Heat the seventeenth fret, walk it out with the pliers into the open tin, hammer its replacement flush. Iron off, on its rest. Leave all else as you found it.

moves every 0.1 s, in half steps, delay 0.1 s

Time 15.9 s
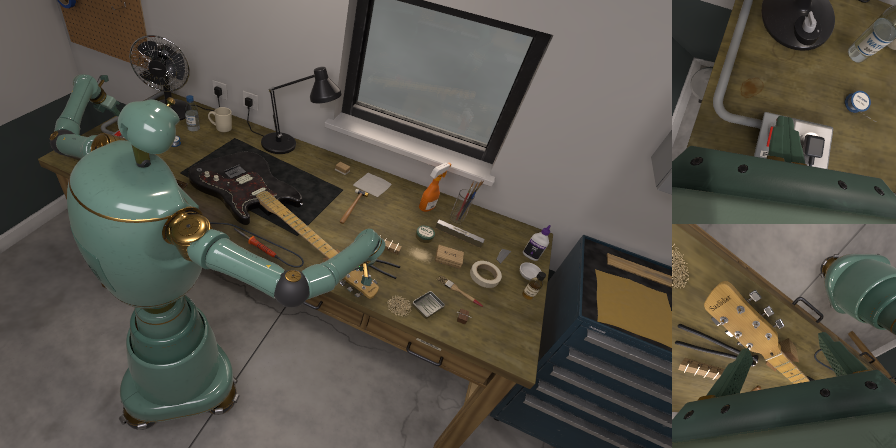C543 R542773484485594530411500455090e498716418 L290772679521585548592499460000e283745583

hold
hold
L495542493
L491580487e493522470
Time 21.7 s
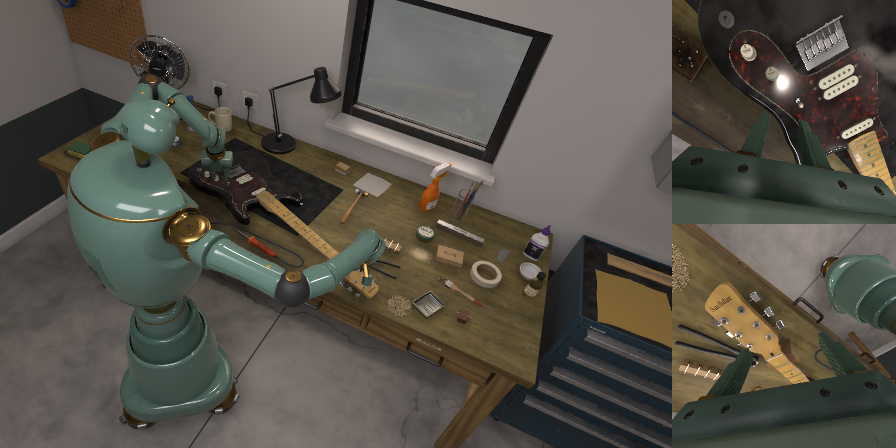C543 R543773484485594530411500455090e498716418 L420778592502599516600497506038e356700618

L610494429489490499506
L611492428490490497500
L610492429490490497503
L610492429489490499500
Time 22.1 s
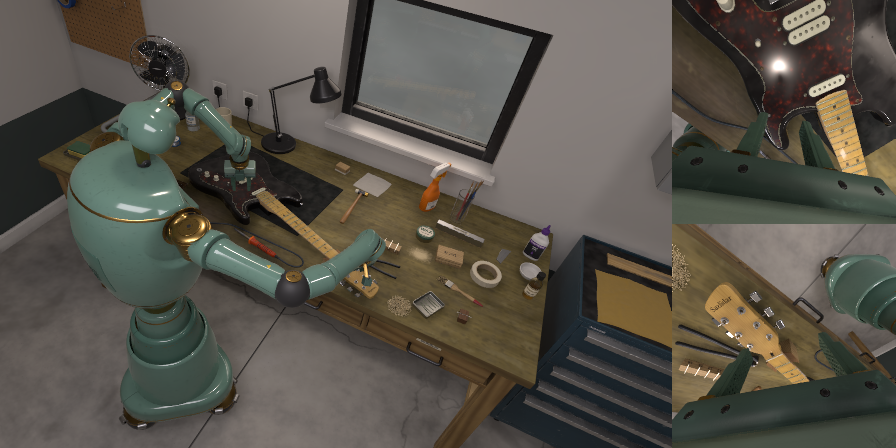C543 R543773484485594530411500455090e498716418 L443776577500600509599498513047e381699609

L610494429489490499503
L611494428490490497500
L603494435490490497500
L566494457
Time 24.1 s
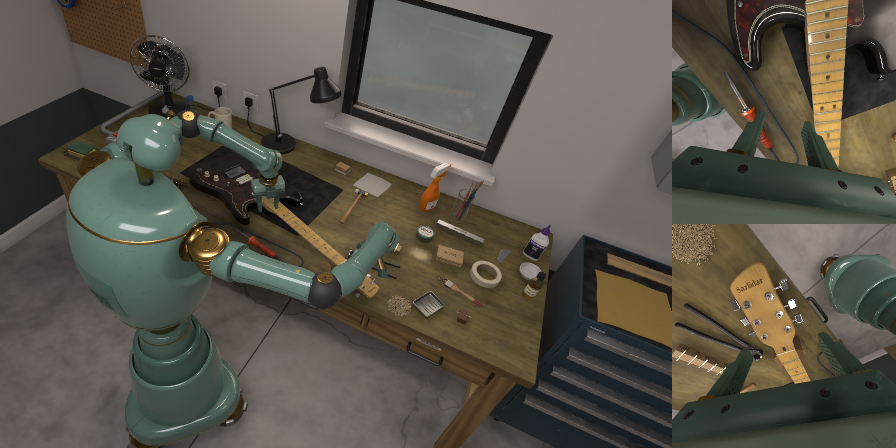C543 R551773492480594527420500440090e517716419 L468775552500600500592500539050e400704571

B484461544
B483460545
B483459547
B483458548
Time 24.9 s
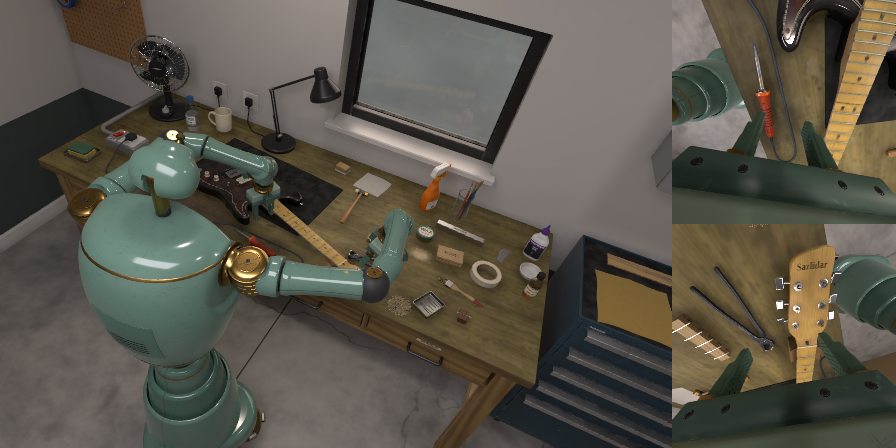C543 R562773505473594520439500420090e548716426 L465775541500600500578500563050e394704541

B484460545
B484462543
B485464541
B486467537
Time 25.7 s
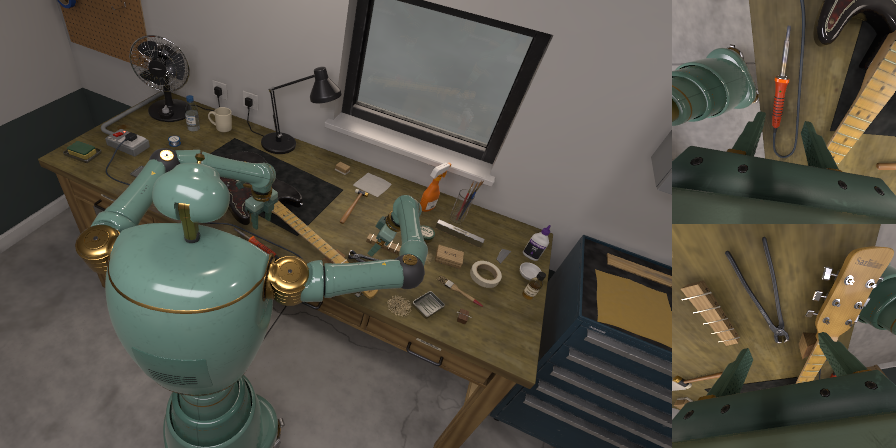C543 R567773520469594514460500409090e573716439 L465775532500600500561500579050e396704514

B492483520
B493486516
B495489512
B497493508
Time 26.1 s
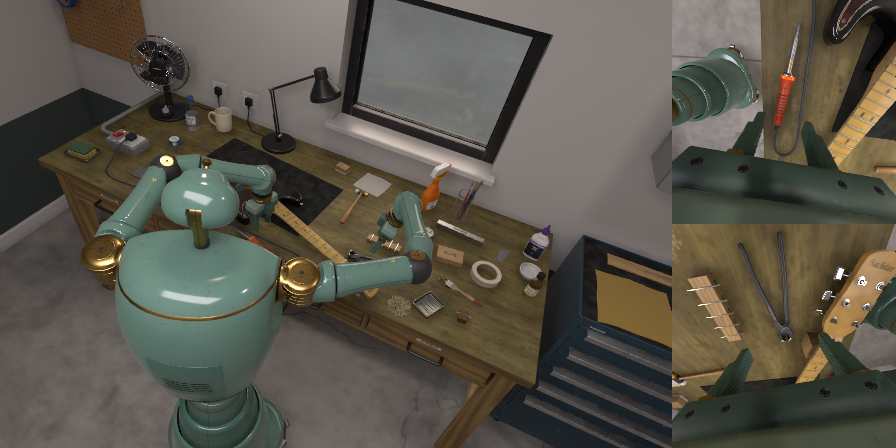C543 R568773523468594512465500406090e579716444 L465775529500600500556500583050e398704507

hold
hold
hold
hold
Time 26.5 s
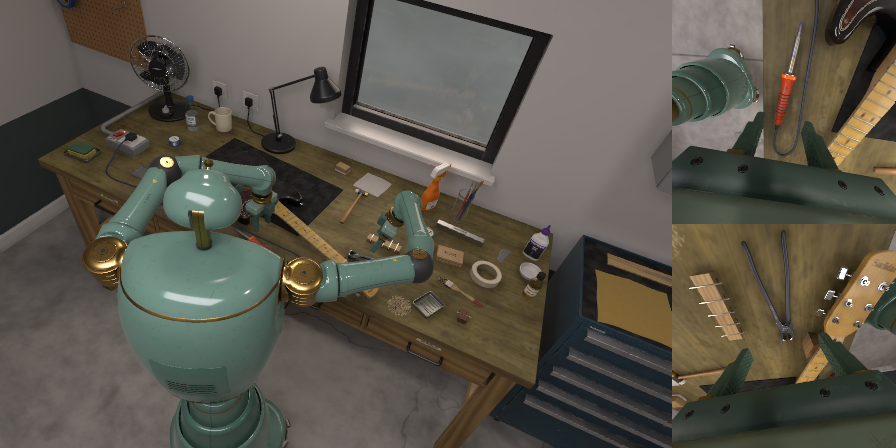C543 R568773524468594512466500406090e580716445 L465775529500600500556500583050e399704506

hold
R502540505500492500466 L501530498500500500497
R503580513499486502460 L499562497500498500500
R505598516499482502460 L501576498500498500497
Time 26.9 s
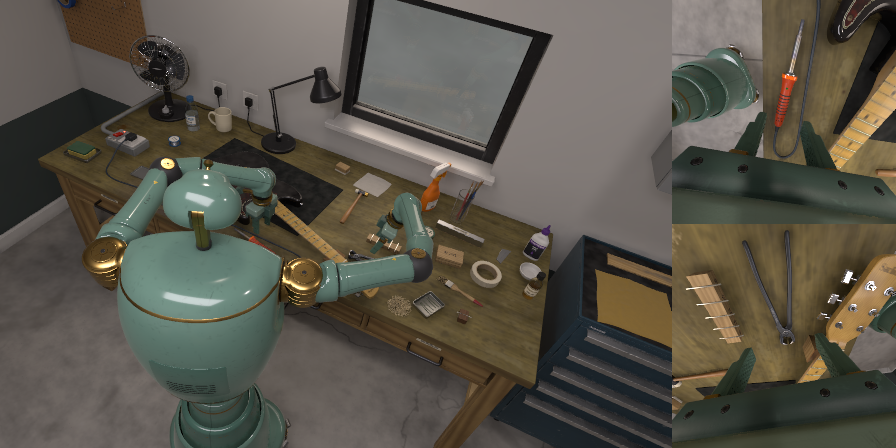C543 R568779524468594510469500405066e580717446 L465779529500600500556500583047e399705506

R505590516502482501470 L502568501
R503558508 L499542497501498498500
L499514497
L499500497500500500500
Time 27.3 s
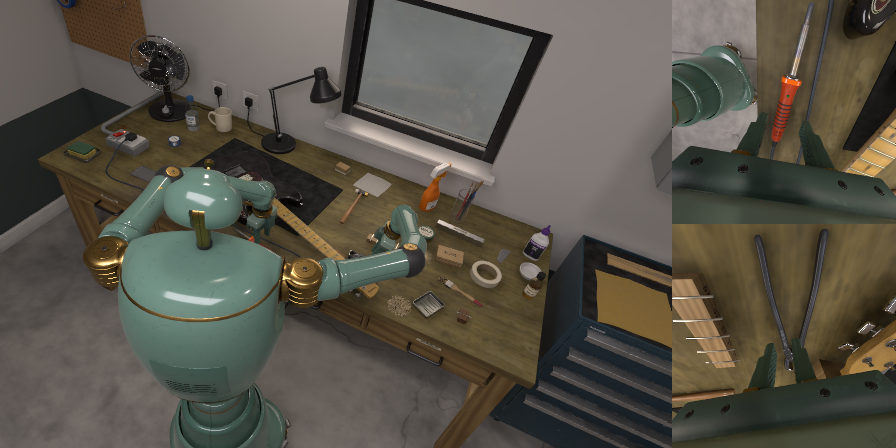C543 R569795527466594507478500402021e577722454 L465791529500600500554500584044e400713507

hold
hold
R498518499 L500516500
R499534497500498500500 L501532498
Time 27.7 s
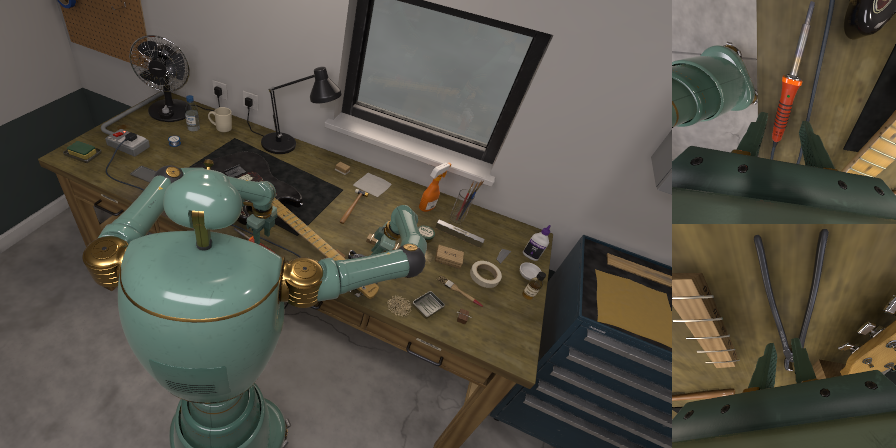C543 R569795527467594508478500402021e577722454 L465791529500600500554500584044e400714507

R499538497 L501540498
R500532500500500500500 L500538500
R498518499 L501534498
L498526499
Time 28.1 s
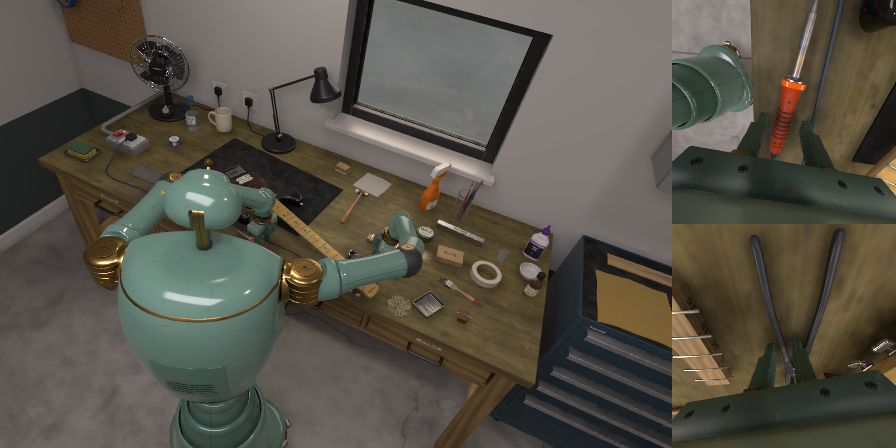C543 R569802527466594507479500402021e576724456 L466800529499600500555500584044e401719507

L498516499
hold
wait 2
L500498500
hold
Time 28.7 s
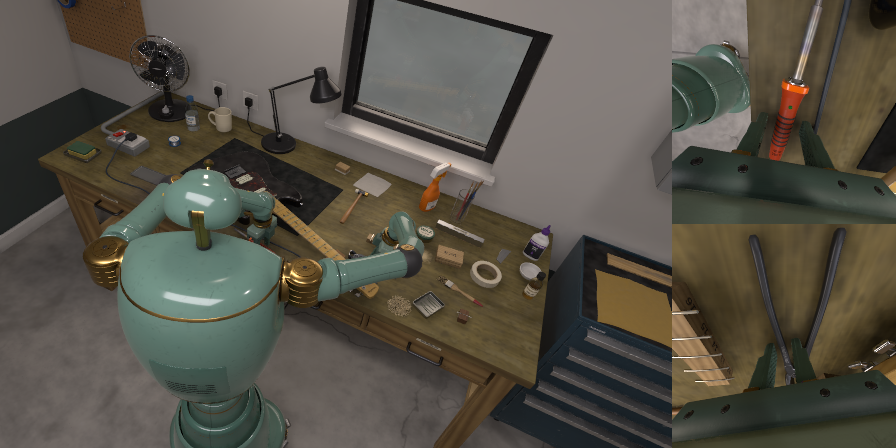C543 R569802527467594508478501402021e576724456 L466803529500600500555500584044e402721507

L500498500
hold
L500498500
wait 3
R499504497
R499506497
R499508497
R500500500
hold
hold
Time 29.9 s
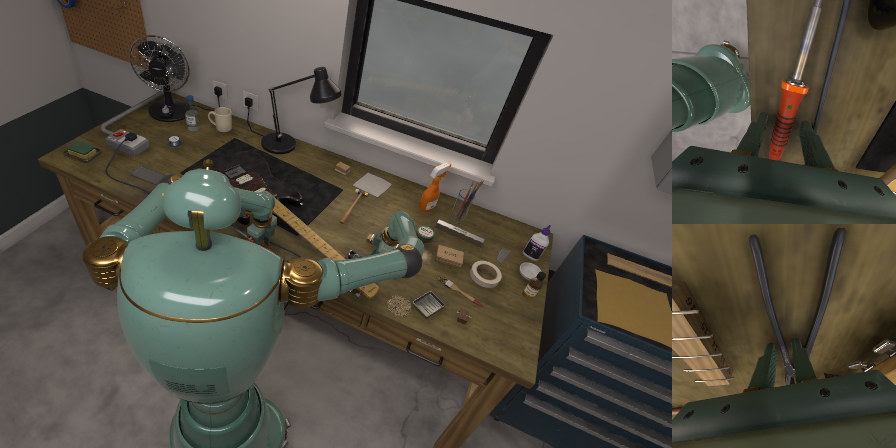C543 R569802527467594508479500402021e576724456 L466803529500600500555500584044e402721507

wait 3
R498498499
R498498499500500500479 L500500500500500500460
L500500500500500500460
L499498497500500500471
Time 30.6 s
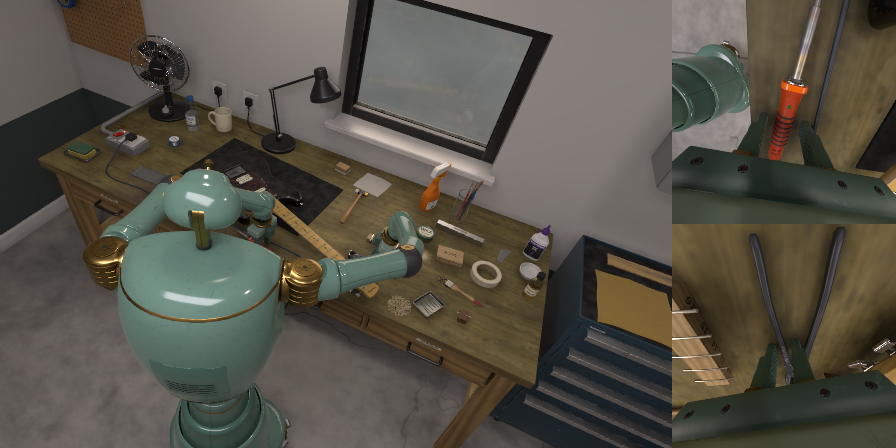C543 R569802527467594507479500402009e576724456 L466802529500600500555500584029e402721507

hold
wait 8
R499498497
hold
hold
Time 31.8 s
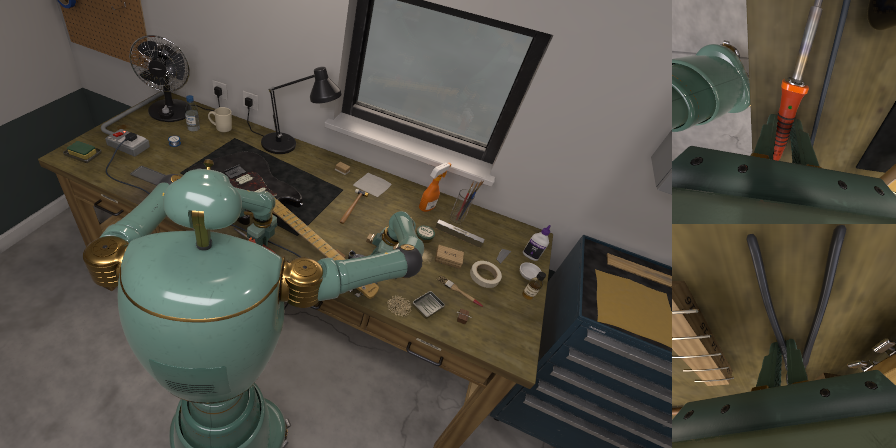C543 R569802527467594507478500402009e576724456 L466802529500600500555500584019e402721507

R499466497 L500466500
R500434500 L500434500
R500416500 L501418498
R498416499 L499420497
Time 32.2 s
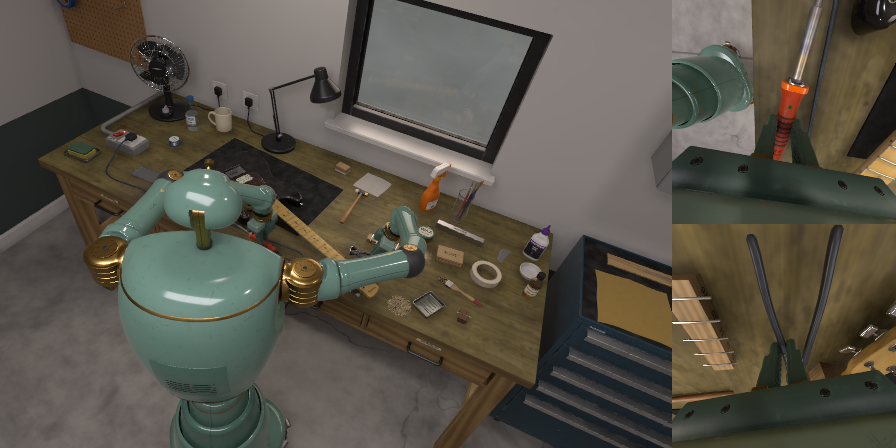C543 R569794527467594508479500402009e577722454 L466794529500600500554500584019e401717507

R497418501 L500418500
R499424502 L500424500
R498452499 L499452497
R498480499500500500500
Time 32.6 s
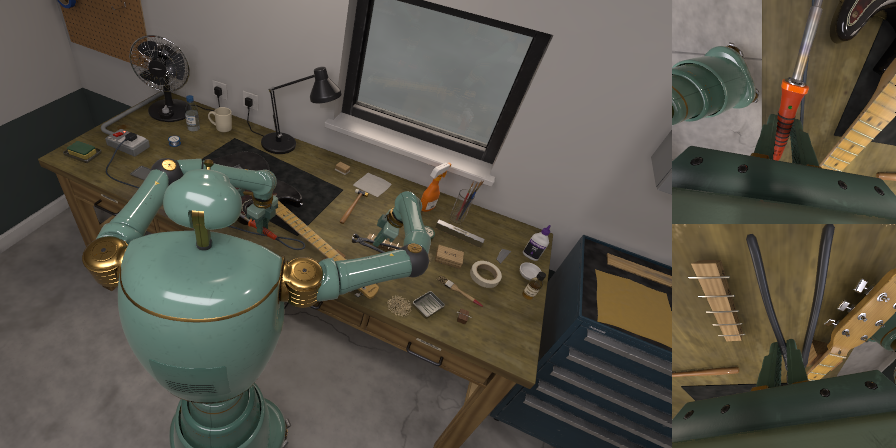C543 R569778527466594508479500402009e578718451 L466778529500600500554500584019e399707506

hold
hold
hold
hold
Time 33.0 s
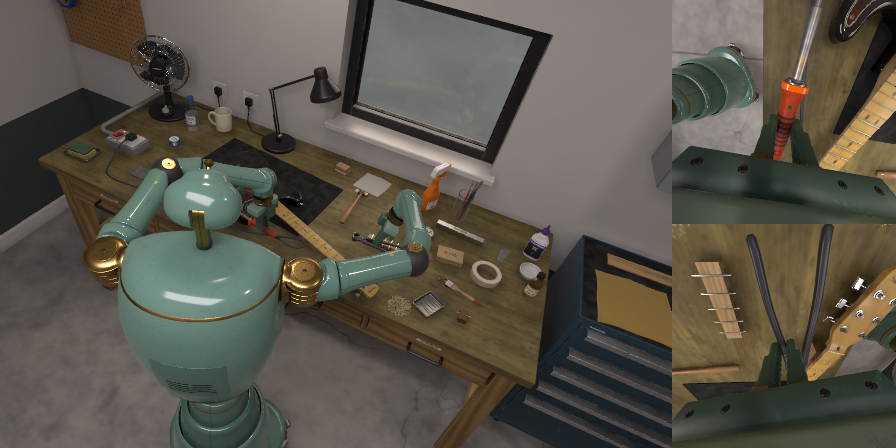C543 R569777527467594507479500402009e578717451 L466777529500600500554500584019e399705506

hold
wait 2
R478488494490484493500 L488492483493520496500
R458480490483466485500 L477486469486538493500
R446474491478458480500 L471484464485546490500
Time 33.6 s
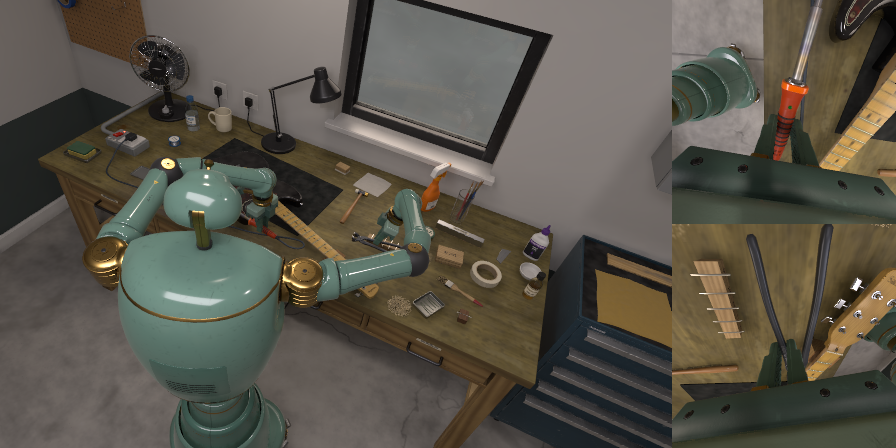C543 R568776527468595504483498402009e578717453 L465777527500600498559501581019e398706507

R447474490478458480500 L471484464484546492500
R452476490481458480500e474474549 L474482463482546491500
R453476492485458481500e473470542 L474482463482546491500
R449476495489458481500 L471484464482546491500
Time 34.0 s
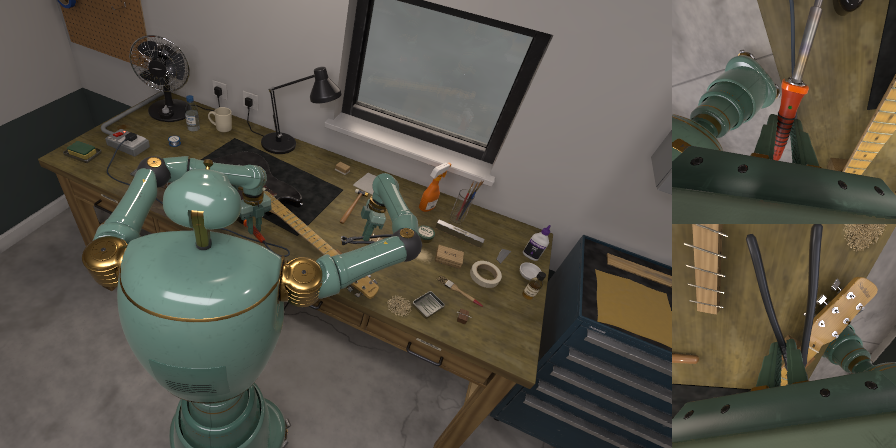C543 R556772525484597482512484402009e573713463 L459774520504599486583505556019e388708508

R446476496494456481500 L469482463484546492500
R448480497496456480500 L469484463483546494500
R449478499501456480500 L471482464481546493500
R449480499506456483500 L471482464481546493500
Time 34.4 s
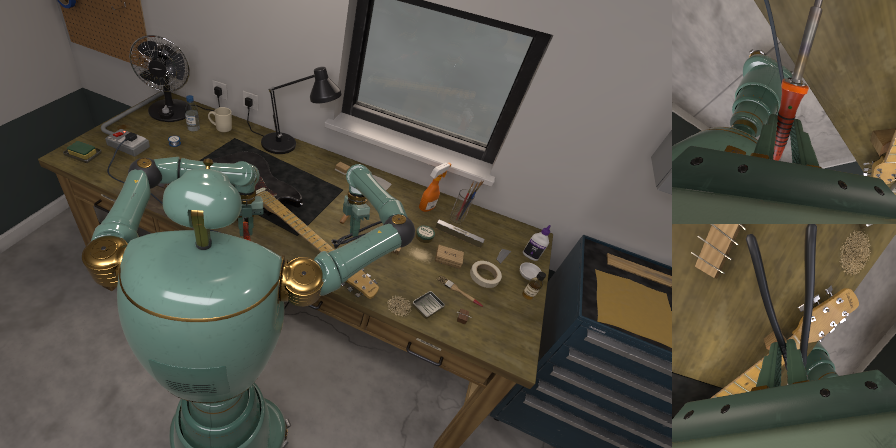C543 R545768524506597475539475412009e568708470 L453770512503596472597504524019e382710508

R446480500508454484500 L472484466484544492500
R448482501510454485500 L482490478491526496500
R445482504510454485500
R445486504511454487500
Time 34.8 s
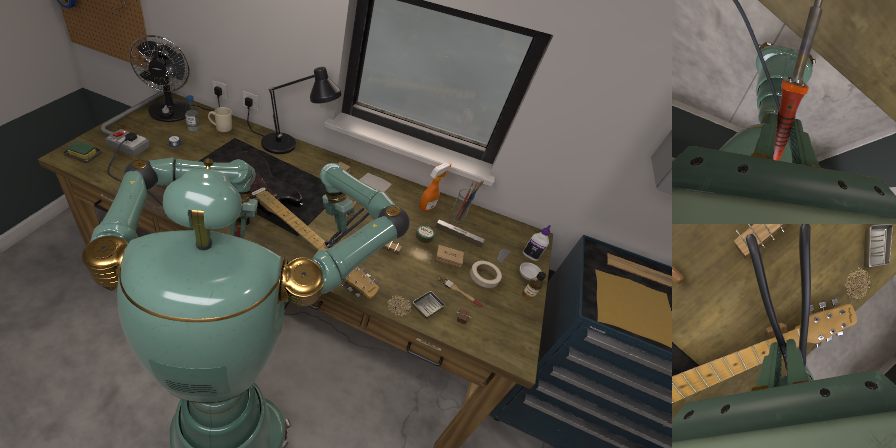C543 R534764524526596486563472428009e564704475 L448768506498593462600500496019e379712508

R444486506512454488500
R442488505514456489500
R442488505516456490500
R442488505517456493500
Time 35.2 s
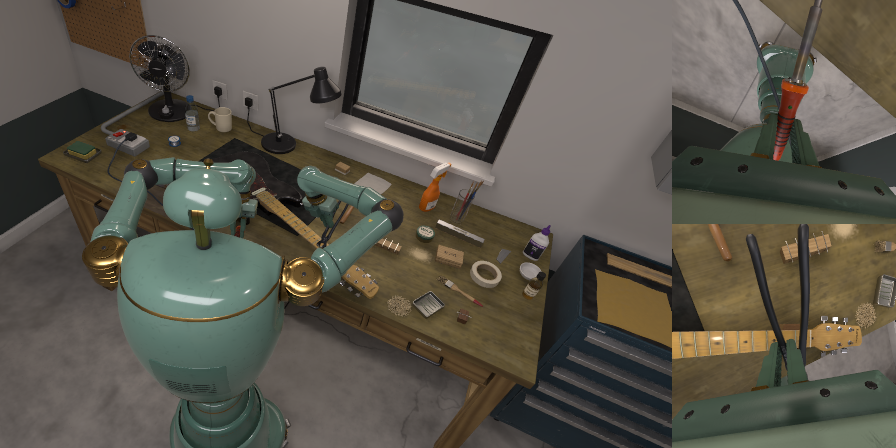C543 R522762526537593506581471450009e560703479 L448768506498592462600501496019e379711508

R440490504518454495500
R437490505519454498500
R436492504518456500500
R436492504520456501500e495526511
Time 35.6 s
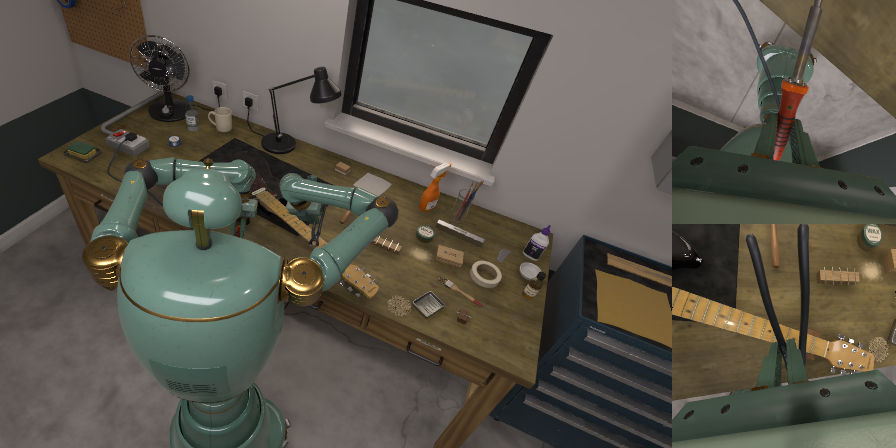C543 R509760527535588531593472476009e557704482 L448768506498592462600501496019e379711508

R434494503521454503500
R434494503520454505500 L501498498
R439494501520458505500
R462494501513474504500
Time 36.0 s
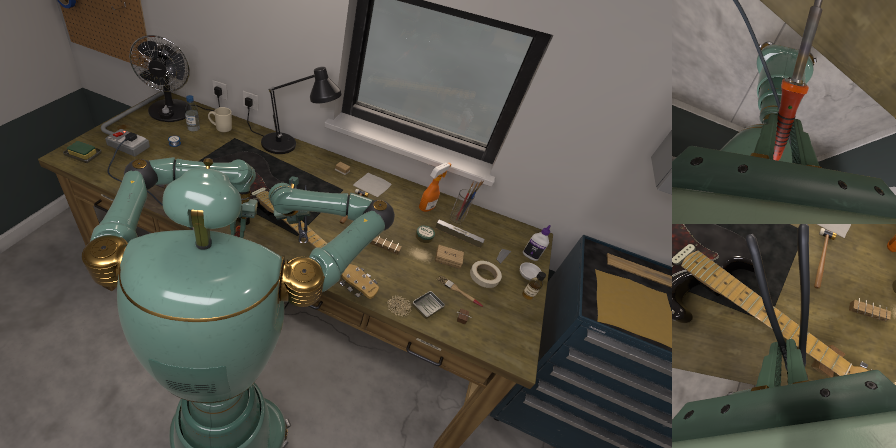C543 R495759528520583553597475504009e555710484 L448768506498592462600501496019e379711508

R487496500
R499498497500498500500
hold
R501498498501500498500
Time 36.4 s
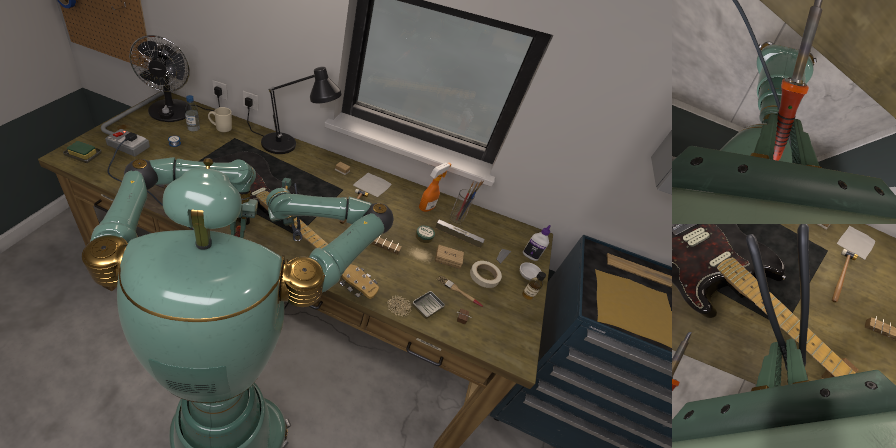C543 R490758529512579560596476514009e556712484 L448767506498592462600501496019e379711508

hold
hold
hold
B502504496
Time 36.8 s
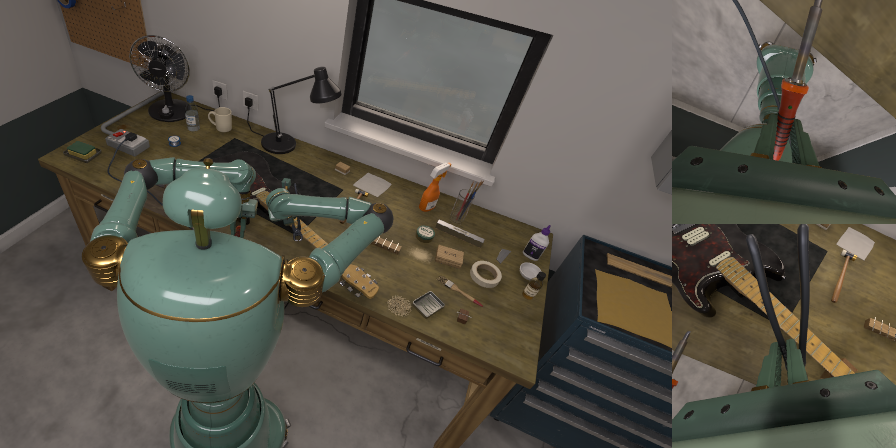C543 R491758529512579560596475514009e556712485 L448767506498592462600501496019e379711508

B505511488
B508518479
L496498500498500499500 B512525470
B516533462
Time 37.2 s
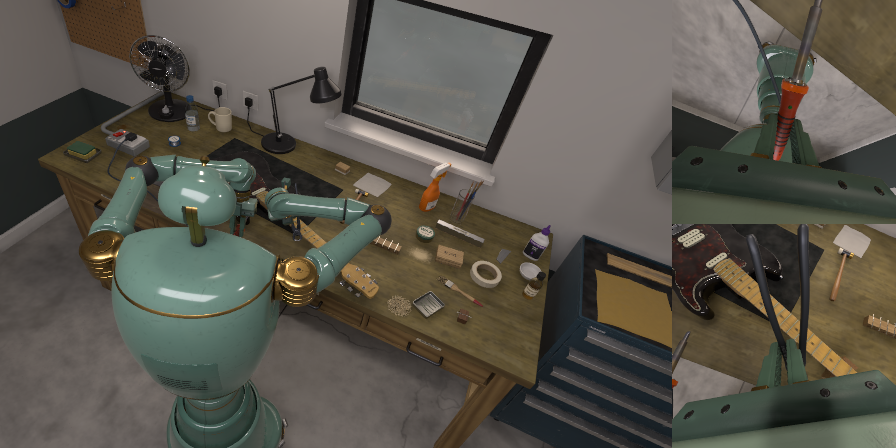C543 R490758529515579559596475509009e554712483 L447767509496592462600501491019e378711512

B519539455
B522544448
B524549442
B527553437
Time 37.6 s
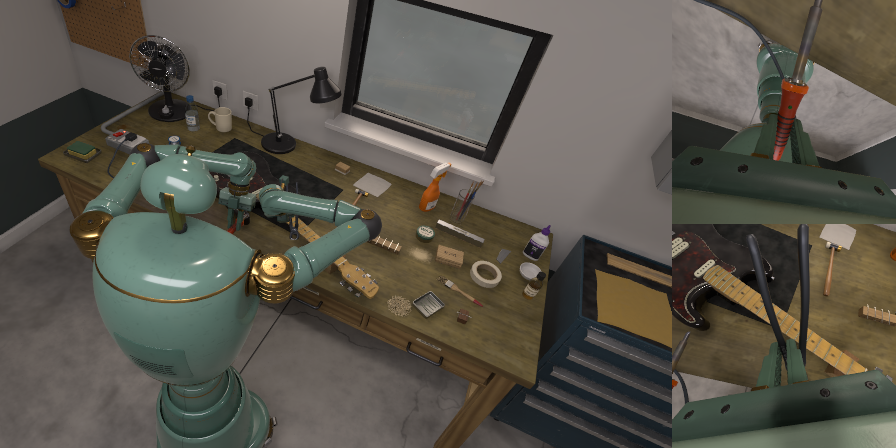C543 R489758531523579557597475496009e546712477 L443767517491592462597500477019e376711529

B528555435
B529557433
B530558432
B530557433
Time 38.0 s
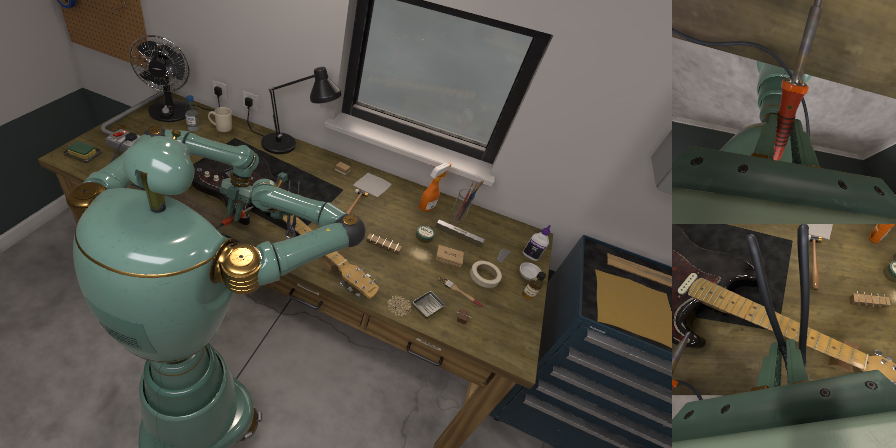C543 R488758534534579551594475477009e534712470 L440767529484592465591500459019e377711553

B529556434
B527553437
B526551440
B523546446
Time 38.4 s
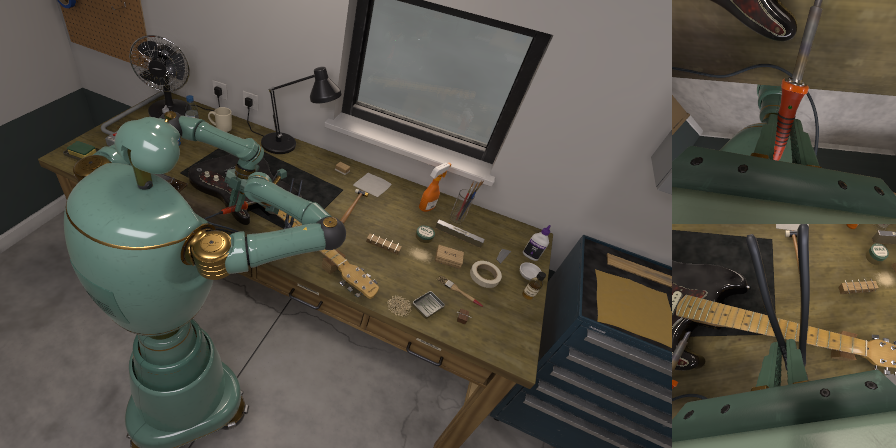C543 R488758537543579543588475459009e520712465 L440767541477592469581500442019e383711578

B520541452
B518536458
B514529466
B510522474
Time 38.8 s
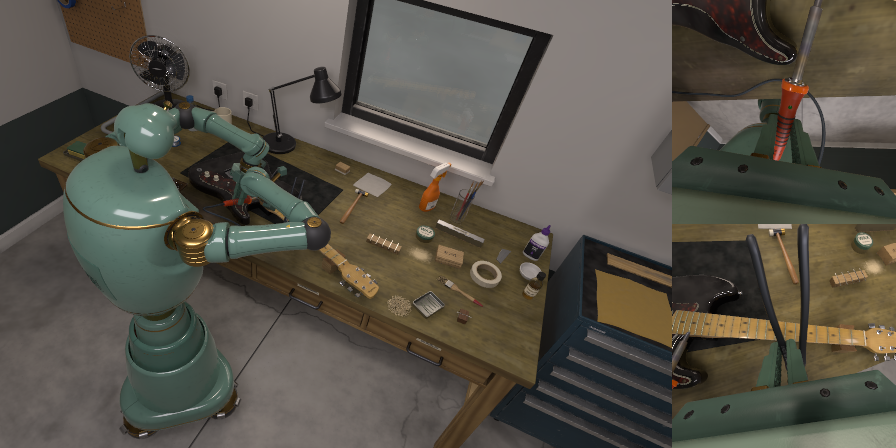C543 R488758540548579537581475448009e510712463 L441767550473592472573500431019e390711595

B507515483
L499498497 B503507492
hold
hold
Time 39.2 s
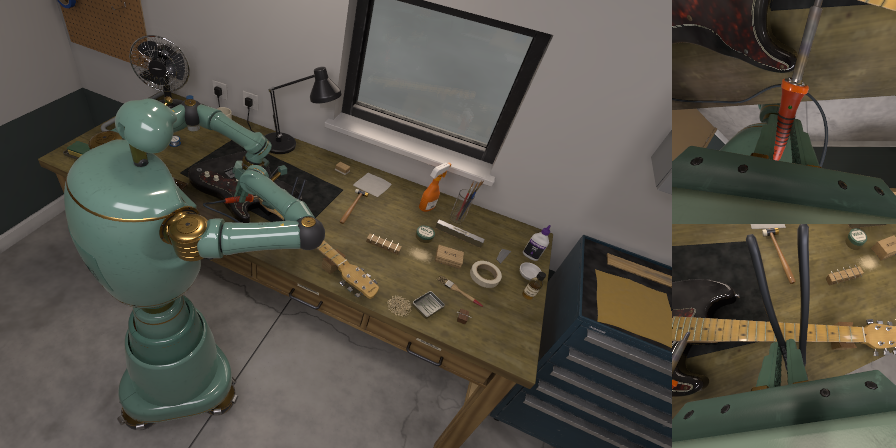C543 R489758540550579535579475444009e505712463 L442767553472592473570500428019e394711601

hold
hold
L498516504
L496534507500502500500
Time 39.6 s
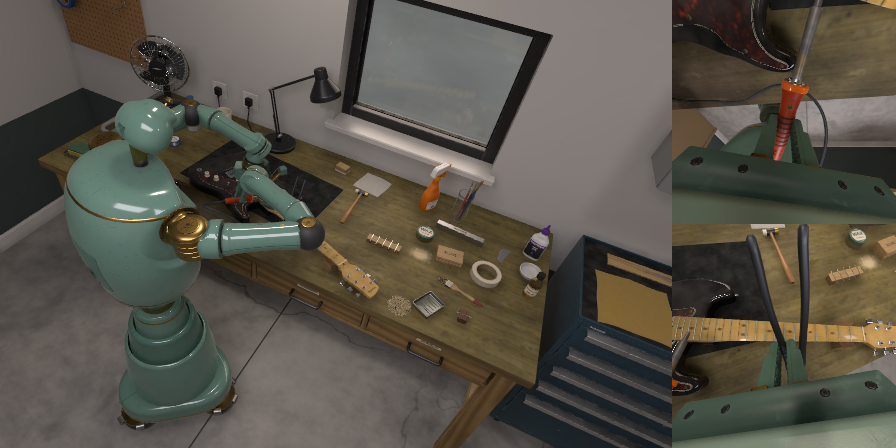C543 R489758540550579535579475444009e505712463 L442768553472592473570500428019e394711601

L497544510
L498540508501502498500
L497524505501502498500
hold
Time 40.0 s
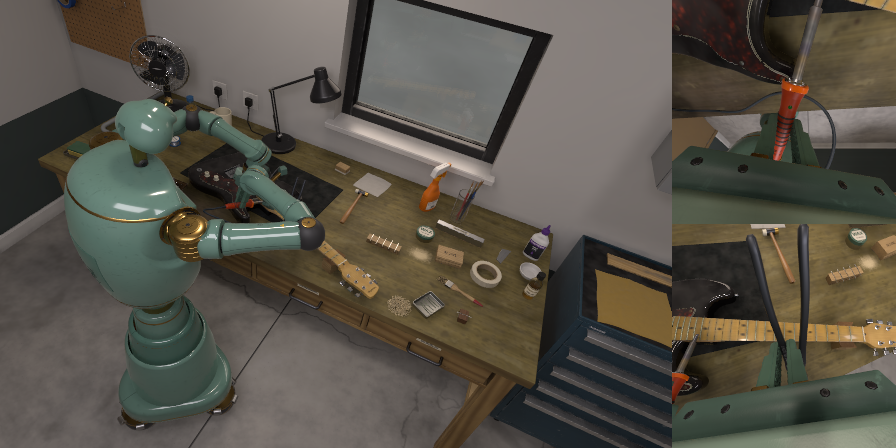C543 R489758540550579535579475444009e505712463 L442777554472592474569500427019e393717602

hold
hold
hold
hold
hold
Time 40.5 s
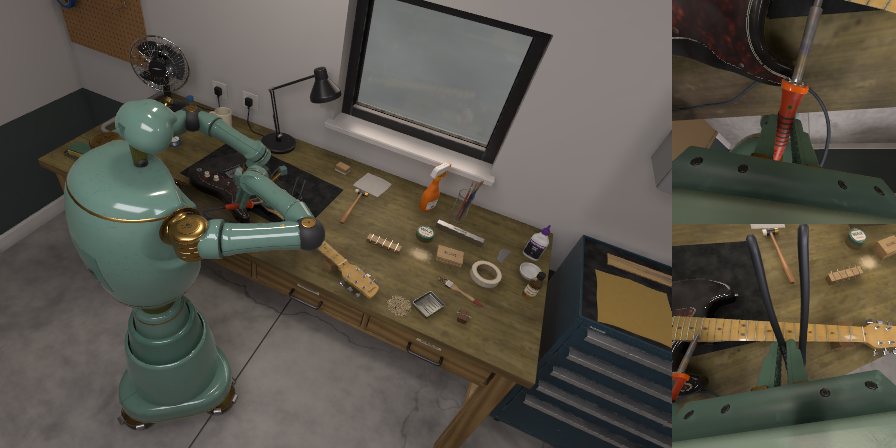C543 R489758540550579535579475444009e505712463 L442777555472592474568500427019e393718602

hold
hold
hold
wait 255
L498504499
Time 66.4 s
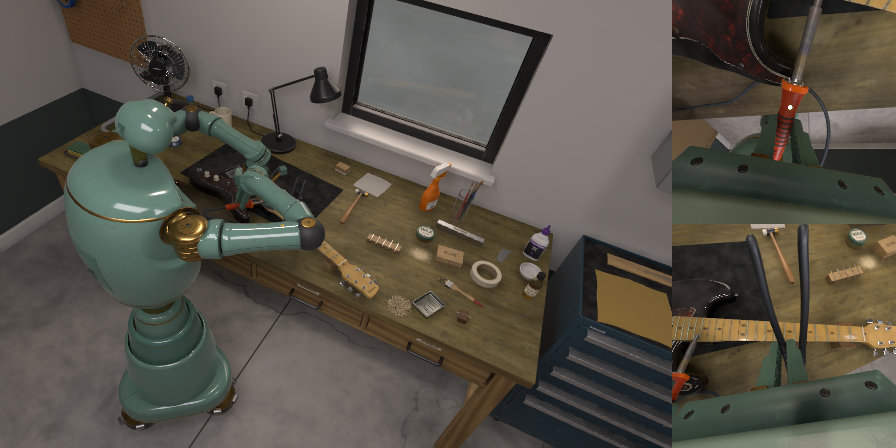C543 R489758540550579535579475444009e505712463 L442777555472592474568500427019e393718602

L498508499
L498510499
L498506499
L498504499
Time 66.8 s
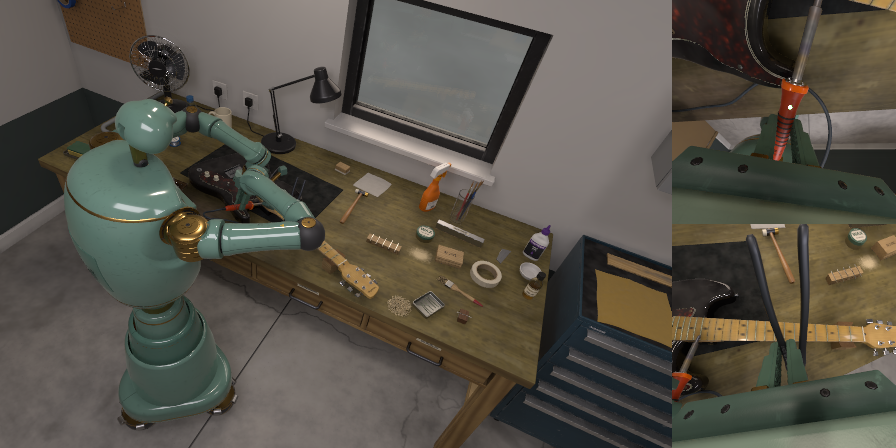C543 R489758540550579535579475444009e505712463 L441779555472592474568500427019e393719602

L498504499
hold
L500502500497500501500
hold
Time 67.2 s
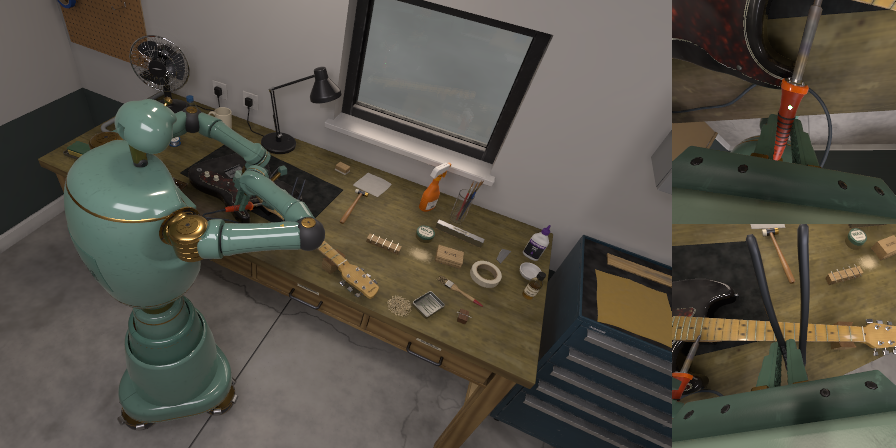C543 R489758540550579535579475444009e505712463 L441779554472593474568500427019e393719602

hold
hold
hold
hold
hold
hold
L498500499
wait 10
L498500499
hold
hold
hold
hold
hold
hold
hold
hold
hold
L498500499
hold
hold
hold
hold
hold
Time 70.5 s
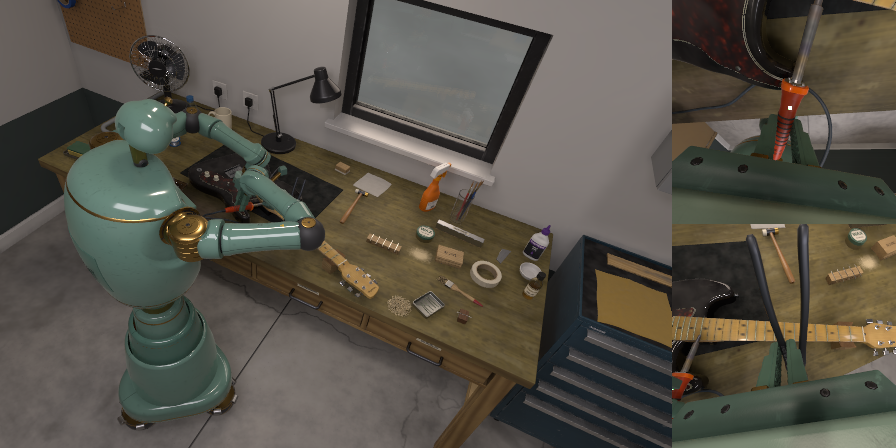C543 R489758540550579535579475444009e505712463 L441780554472592474568500427019e393720602

hold
hold
hold
hold
L498500499
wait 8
L498500499
hold
hold
hold
hold
hold
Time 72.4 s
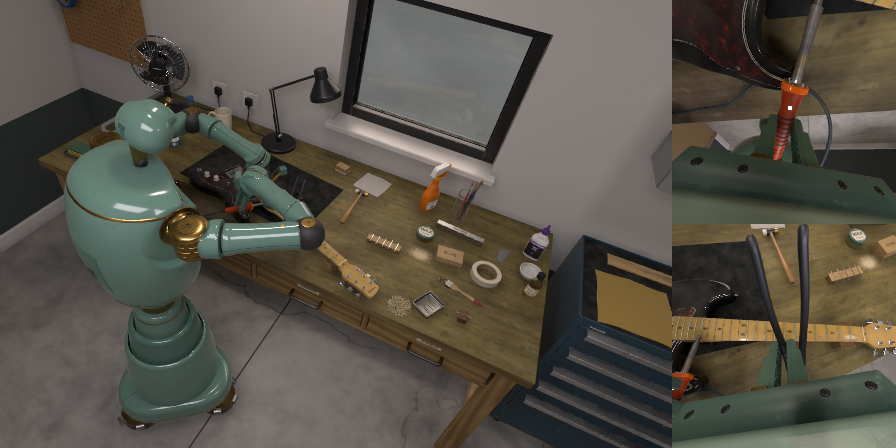C543 R489758540550579535579475444009e505712463 L441780554472592473568500427019e393720602

hold
L503500504
L506500505
L507498508
L507498508
hold
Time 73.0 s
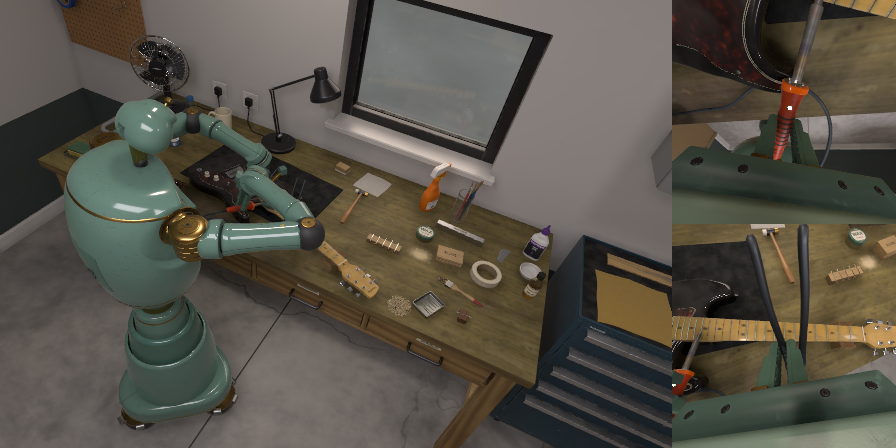C543 R489758540550579535579475444009e505712463 L442780556472592473568500427019e393720602

hold
hold
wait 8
L499500497
hold
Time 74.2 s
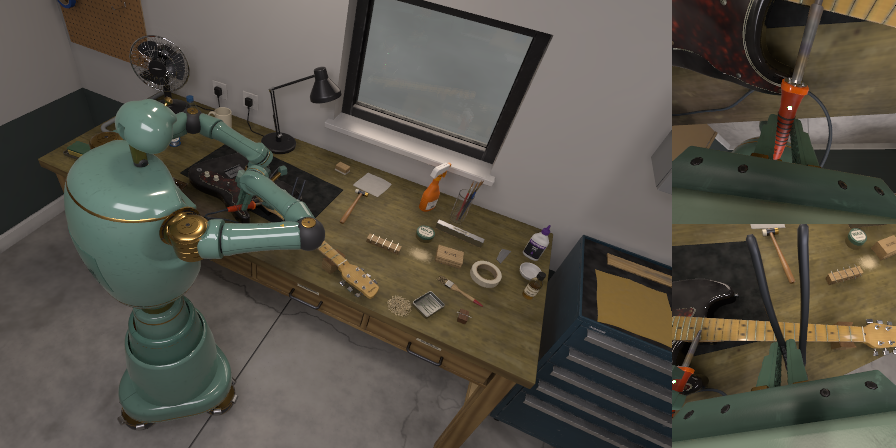C543 R489758540550579535579475444009e505712463 L443780556472592473569500427019e393720602

L498500499
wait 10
L498500499
hold
hold
hold
hold
hold
hold
hold
hold
hold
L498500499
hold
hold
hold
hold
hold
hold
hold
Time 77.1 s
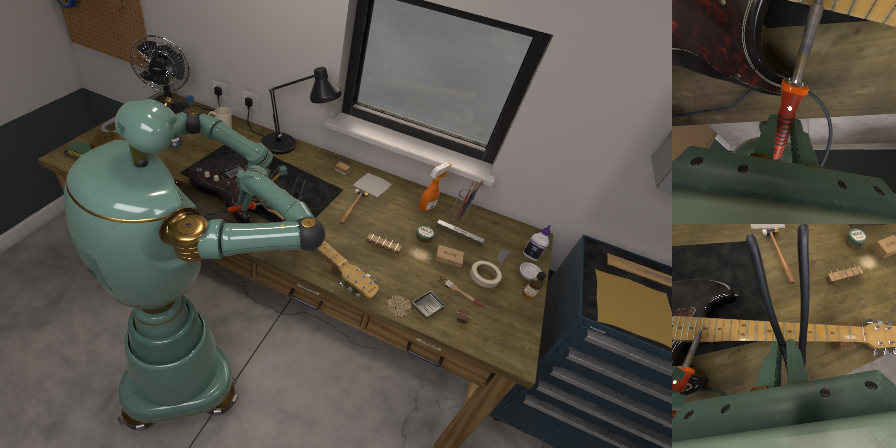C543 R489758540550579535579475444009e505712463 L443780556472592473568500427019e393720602

hold
L498500499
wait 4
L503500504
L506500505
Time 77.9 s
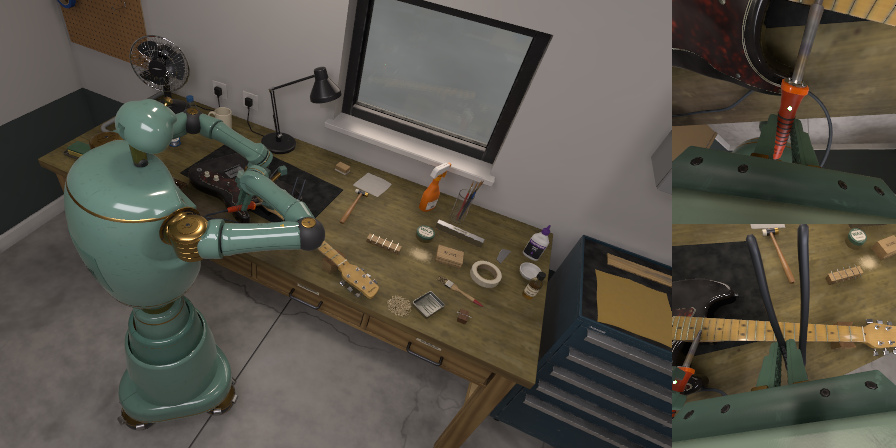C543 R489758540550579535579475444009e505712463 L443780556472592474568500427019e393720602

L507500508
L507500508
hold
hold
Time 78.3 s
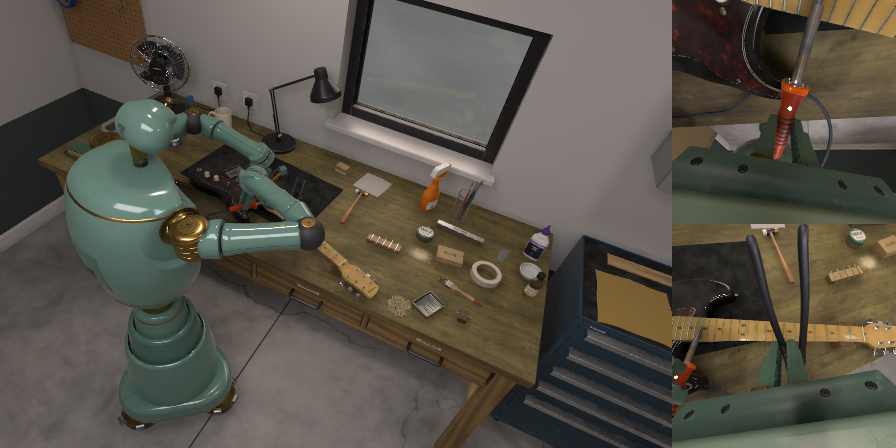C543 R489758540550579535579475444009e505712463 L445781558472592473568500427019e394720601

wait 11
L500500500
hold
hold
hold
hold
hold
hold
hold
hold
L498500499
hold
hold
hold
hold
hold
hold
hold
hold
hold
L498500499
hold
hold
hold
hold
hold
hold
hold
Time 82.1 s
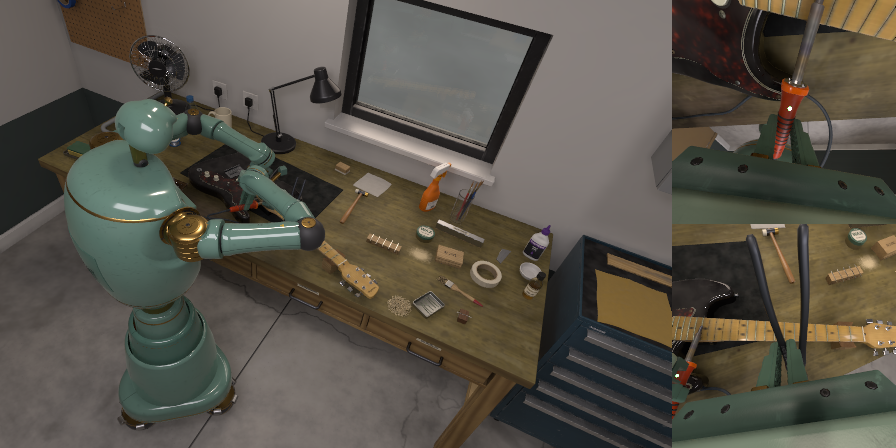C543 R489758540550579535579475444009e505712463 L445781558472592474568500427019e394721601

hold
hold
L498500499
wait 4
L501500503
L505500507
